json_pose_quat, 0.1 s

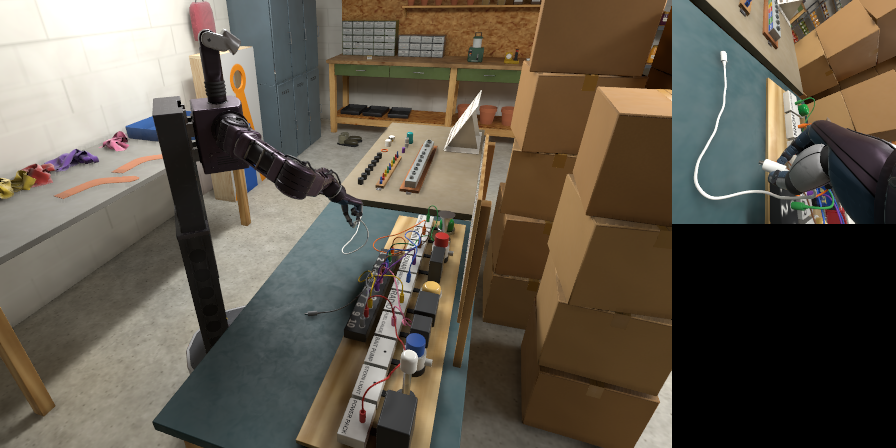R 424 -275 128, 6 -30 -95, 98 19 0, 3, tips 14 29 105, 13 51 106, 6 38 53, -8 35 48, -18 35 43. Base. Camera -62 -1421 838, 30 81 -50, 94 -35 -2
{"arm": {"position": [0.424, -0.275, 0.128], "rotation": [0.118, 0.630, 0.761, -0.097], "gripper": 0.003, "thumb": [0.014, 0.029, 0.105], "index": [0.013, 0.051, 0.106], "middle": [0.006, 0.038, 0.053], "ring": [-0.008, 0.035, 0.048], "little": [-0.018, 0.035, 0.043]}, "base": [0.000, 0.000, 0.000]}

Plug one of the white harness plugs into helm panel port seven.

{"arm": {"position": [0.413, -0.313, 0.132], "rotation": [0.179, 0.584, 0.780, -0.136], "gripper": 0.000, "thumb": [0.015, 0.038, 0.103], "index": [0.014, 0.042, 0.104], "middle": [0.006, 0.038, 0.054], "little": [-0.018, 0.034, 0.044]}}
